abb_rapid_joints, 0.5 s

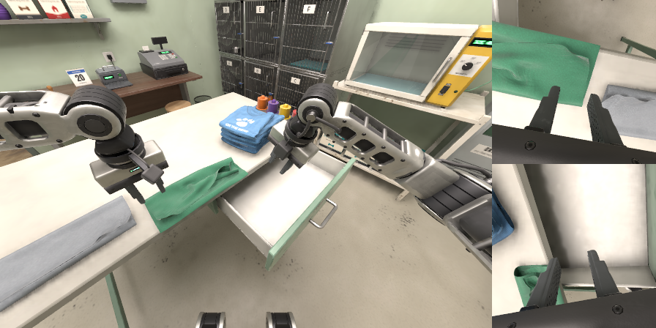R joints 62 32 -56 107 -117 98 109, 471 -94 917, 25 18 -95, -69 -65 -31, 36. L joints 105 59 -103 127 90 -87 109, 363 226 927, 8 7 -99, -66 75 0, 37. Torso joints 364. Base. Head 0 43. Camera 123 0 1242, 73 0 -68, 0 -100 0
T_ROB_R: MoveAbsJ [62.2,31.6,-55.7,107.3,-117.3,97.8,109.3], vmax, fine, tool0;
T_ROB_R: g_MoveTo 35.8;
T_ROB_L: MoveAbsJ [104.8,59.2,-103.1,126.9,90.3,-87.0,108.6], vmax, fine, tool0;
T_ROB_L: g_MoveTo 36.7;
Set_torso [363.8];
Set_base [0.0,0.0,0.0];
Set_head [-0.1,42.9];

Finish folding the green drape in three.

T_ROB_R: MoveAbsJ [67.8,13.4,-60.5,89.1,-121.2,96.0,110.3], vmax, fine, tool0;
T_ROB_L: MoveAbsJ [104.8,59.3,-103.1,126.9,90.4,-86.9,108.6], vmax, fine, tool0;
Set_head [0.0,42.8];
